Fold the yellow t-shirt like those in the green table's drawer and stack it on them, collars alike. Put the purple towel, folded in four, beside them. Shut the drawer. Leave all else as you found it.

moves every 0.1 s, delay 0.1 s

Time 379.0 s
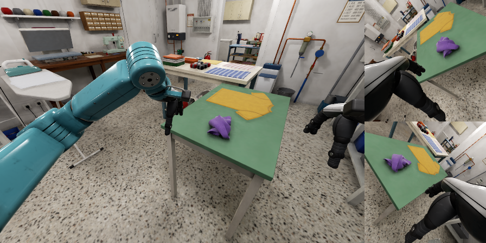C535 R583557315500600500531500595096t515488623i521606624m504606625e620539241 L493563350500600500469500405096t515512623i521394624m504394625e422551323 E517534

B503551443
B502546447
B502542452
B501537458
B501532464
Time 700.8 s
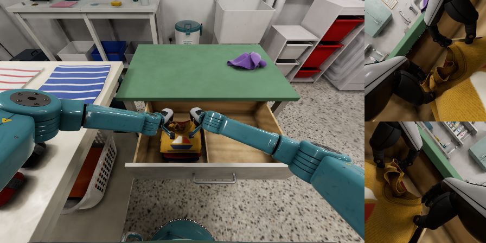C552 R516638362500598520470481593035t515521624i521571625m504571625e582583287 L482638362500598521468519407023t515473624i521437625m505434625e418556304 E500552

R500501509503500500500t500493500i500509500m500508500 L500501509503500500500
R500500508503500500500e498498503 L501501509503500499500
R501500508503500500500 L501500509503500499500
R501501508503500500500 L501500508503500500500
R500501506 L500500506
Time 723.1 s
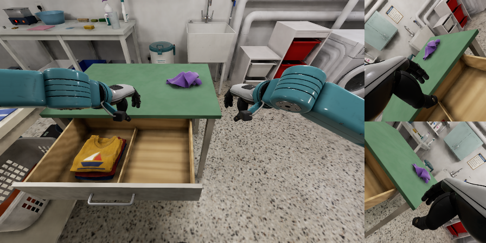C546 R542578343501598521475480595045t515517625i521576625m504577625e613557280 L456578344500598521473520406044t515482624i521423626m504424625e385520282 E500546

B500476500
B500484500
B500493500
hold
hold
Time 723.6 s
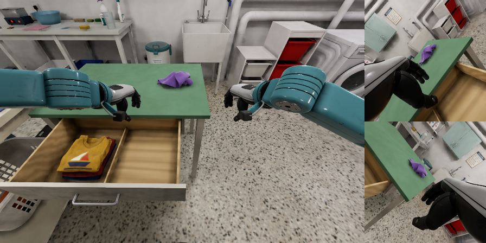C546 R542578343500598521475480595045t515517625i521576625m504577625e611557280 L456578344500598521473520406044t515482624i521423626m504424625e383520282 E500546

B501499500
B504494500
B508487500
B513481500
B518475499
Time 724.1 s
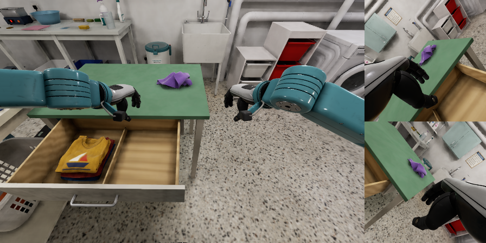C546 R542578343501598521475480595045t515517625i521576625m504577625e613557281 L456578344500598521473520406044t515482624i521423626m504424625e385520283 E500546

B523469499
B527464499
B530459499
B533455499
B535452499
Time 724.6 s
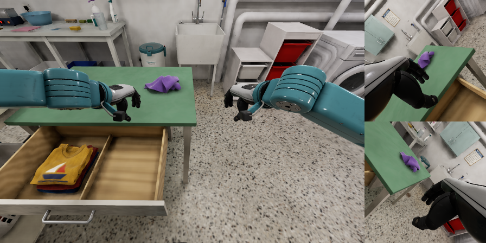C546 R542578343501598521475480595045t515517625i521576625m504577625e615557282 L456578344500598521473520406044t515482624i521423626m504424625e386520284 E500546

B537449499
B539447499
B540445499
B540445499
B540446499
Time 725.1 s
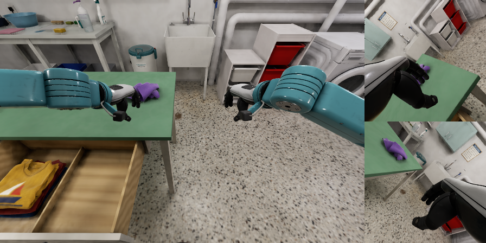C546 R542578343501598521475480595045t515517625i521576625m504577625e615557282 L456578344500598521473520406044t515482624i521423626m504424625e387520284 E500546

B539447499
B537449499
B535451499
B533455499
B530460499
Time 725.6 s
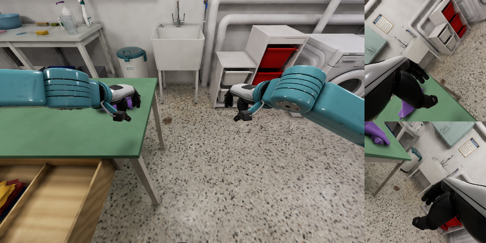C546 R542578343501598521475480595045t515517625i521576625m504577625e614557282 L456578344500598521473520406044t515482624i521423626m504424625e386520284 E500546

B526465500
B522470500
B518475499
B514481499
B509488500
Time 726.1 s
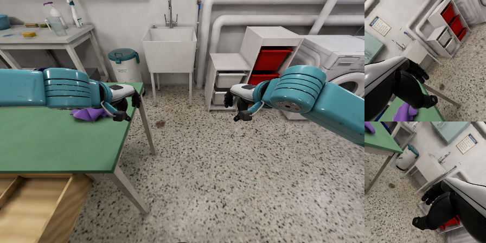C546 R542578343501598521475480595045t515517625i521576625m504577625e612557280 L456578344500598521473520406044t515482624i521423626m504424625e384520283 E500546

hold
B501498503
B503495508
B507490514
B511485521
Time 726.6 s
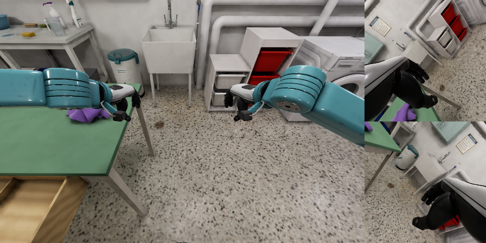C546 R542578343501598521475480595045t515517625i521576625m504577625e612557281 L456578344500598521473520406044t515482624i521423626m504424625e384520282 E500546

B515481528
B518477534
B520473540
B523470545
B526467550
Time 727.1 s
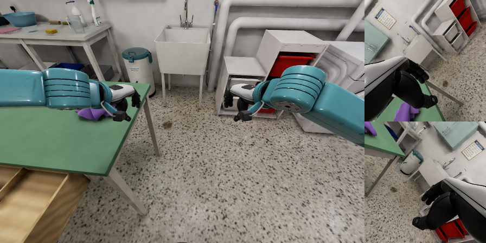C546 R542578343501598521475480595045t515517625i521576625m504577625e612557283 L456578344500598521473520406044t515482624i521423626m504424625e384520281 E500546

B529463556
B532460561
B534458564
B536456568
B538454572
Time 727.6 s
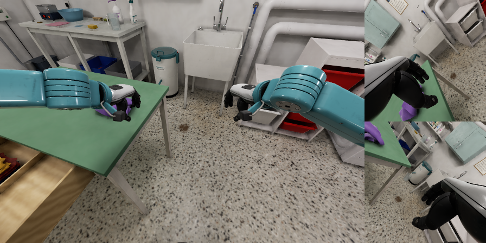C546 R542578343501598521475480595045t515517625i521576625m504577625e612557285 L456578344500598521473520406044t515482624i521423626m504424625e384520281 E500546

B540452575
B541450577
B542449579
B543449580
B543448581
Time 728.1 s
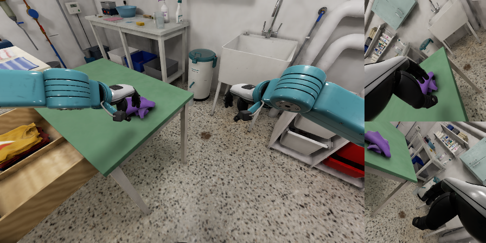C546 R542578343501598521475480595045t515517625i521576625m504577625e612557286 L456578344500598521473520406044t515482624i521423626m504424625e384520281 E500546

B543448582
B544448582
B544448581
B542449580
B541450578
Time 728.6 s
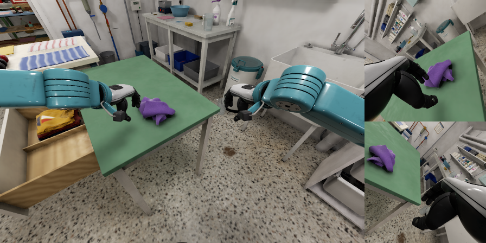C546 R542578343501598520475480595045t515517625i521576625m504577625e612557285 L456578344500598521473520406044t515482624i521423626m504424625e384520280 E500546

B540451575
B538453572
B537455570
B535457566
B532460562
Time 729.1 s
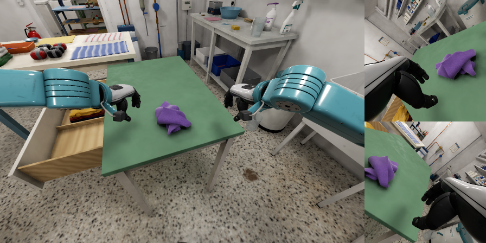C546 R542578343501598520475480595045t515517625i521576625m504577625e612557285 L456578344500598521473520406044t515482624i521423626m504424625e384520281 E500546

B529463557
B527466552
B524469547
B521473541
B518476535
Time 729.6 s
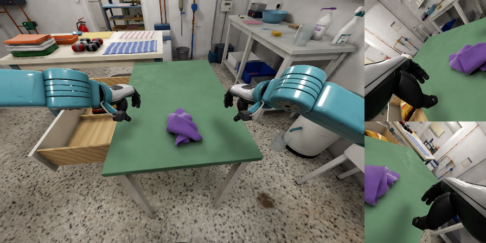C546 R542578343501598520475480595045t515517625i521576625m504577625e612557282 L456578344500598521473520406044t515482624i521423626m504424625e384520281 E500546

B515480530
B511485524
B508489517
B505493510
hold
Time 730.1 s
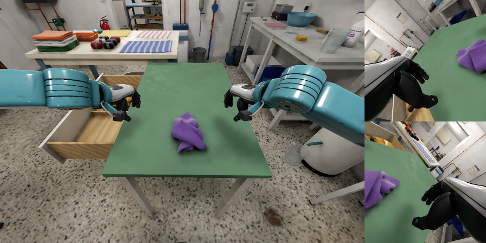C546 R542578343501598521475480595045t515517625i521576625m504577625e612557280 L456578344500598521473520406044t515482624i521423626m504424625e384520282 E500546

hold
hold
hold
hold
B499500500
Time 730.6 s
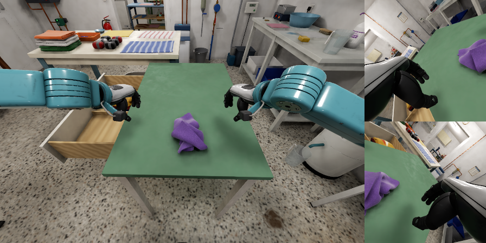C546 R542578343501598521475480595045t515517625i521576625m504577625e612557280 L456578344500598521473520406044t515482624i521423626m504424625e383520282 E500546

B490500499
B476500497
B462499496
B456499495
B459499496
